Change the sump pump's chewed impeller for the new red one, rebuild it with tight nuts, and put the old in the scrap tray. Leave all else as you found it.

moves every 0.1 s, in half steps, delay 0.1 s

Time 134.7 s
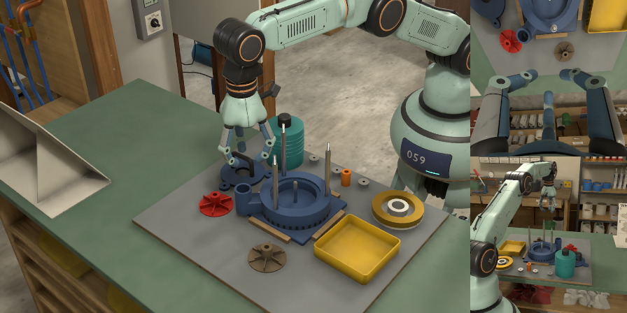C535 R496669489500600500525500403041t500471647i525514647m475514647e568613538

R455568572500476500500
R459576566500476500500
R461582562500476502500
R463586558502476502500
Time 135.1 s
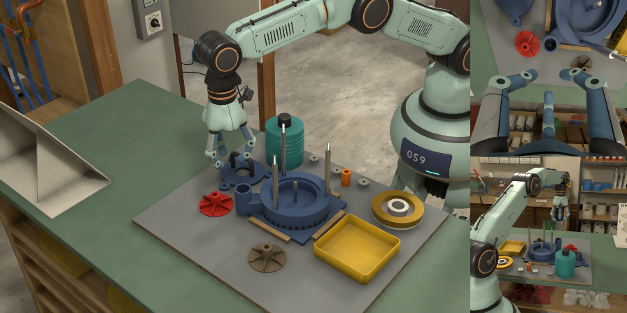C535 R485686507501600499544499410041t500471647i525514647m475514647e562615546

R468590554502476502500
R472586546500478500500
R478578538500480500500
R486558522500488502500
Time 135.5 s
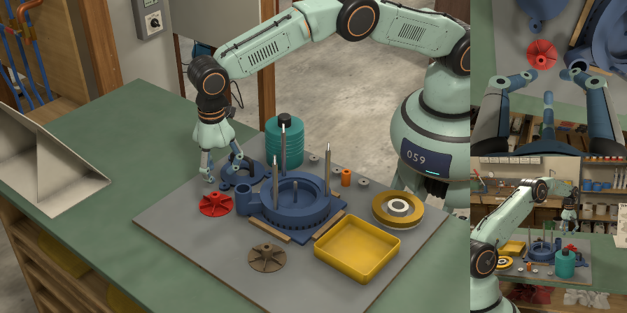C535 R479702517501600500558500418041t500471647i525514647m475514647e557621549

R494538508500494502500
R498518502
hold
hold
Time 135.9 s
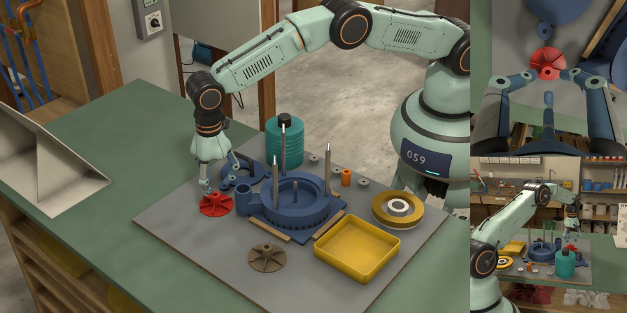C535 R477712520500600500563500422041t500471647i525514647m475514647e555624550

hold
hold
R500512500
R498528500
R498540500
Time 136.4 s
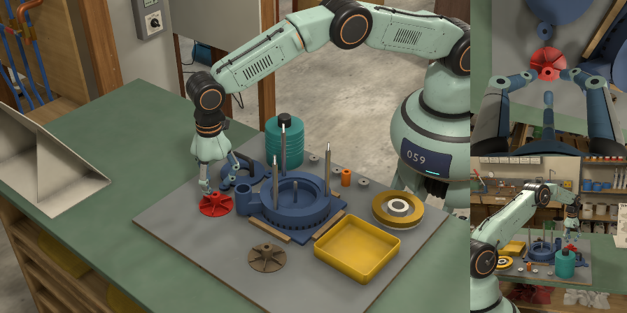C535 R477712520500600500563500422041t500471647i525514647m475514647e555625550

R498544500
R500536500
R500524500
hold
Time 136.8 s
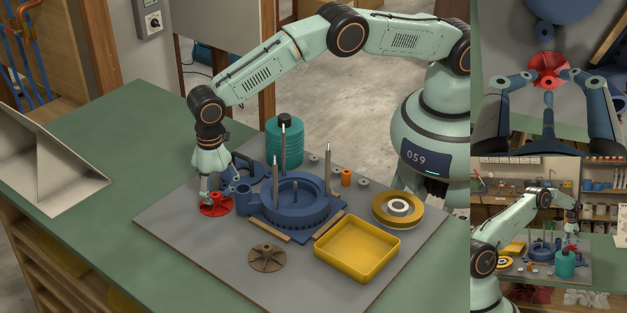C535 R477722520500600500563500422041t500471647i525514647m475514647e553630549

R500502500
hold
hold
R500500500t500513500i490494500m510494500
hold
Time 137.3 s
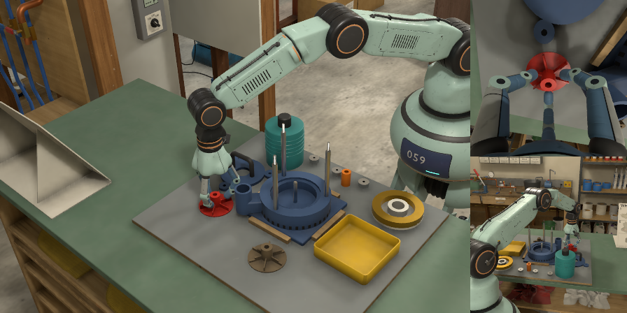C535 R477722520500600500563500422041t500471647i525514647m475514647e553630549

Rt500512500i489494500m511494500
Rt500503498i496498498m504498498
Rt500507496i491495495m509495495
Rt500512493i485491491m515492491
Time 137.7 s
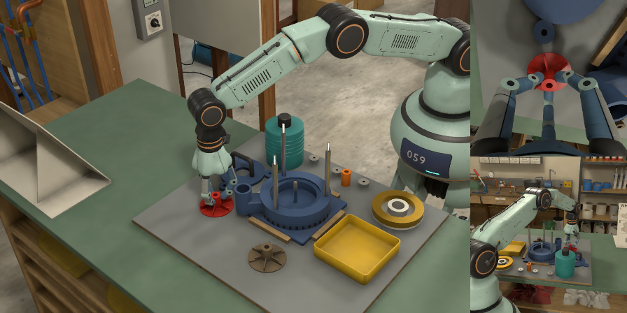C535 R477722520500600500562500422022t500482647i517510647m483510647e553630549

Rt500513494i484491491m516491491
hold
R500488500
R500468500
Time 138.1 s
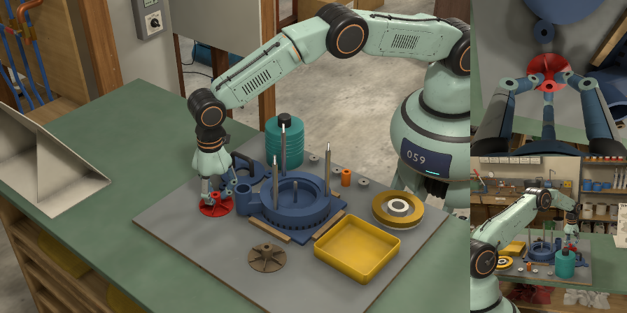C535 R477722520500600500562500422019t500484646i516509646m484509646e553629549

R502442500500506500500
R504418500500514500500
R506400500500522500500
R510394498500526498500
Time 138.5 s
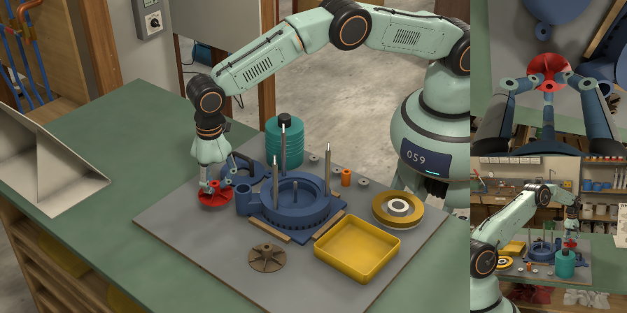C535 R477711520500600500559500419019t500484646i516509646m484509646e555624550

R516394496500528498500
R524392496500528500500
R532396496500528500500
R542398492500528498500
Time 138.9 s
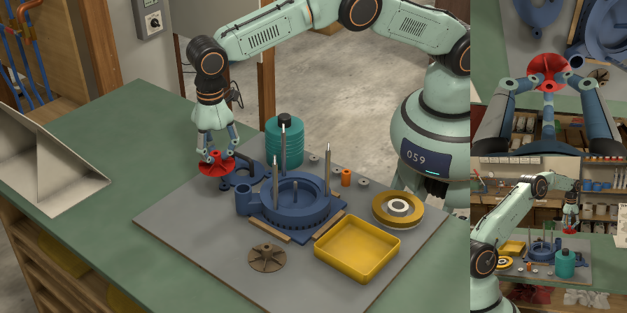C535 R480688519500600500541500409019t500484646i516509646m484509646e561613551

R552406490500528498500
R562414489500526500500
R574424487500526500500
R586436485500528498500
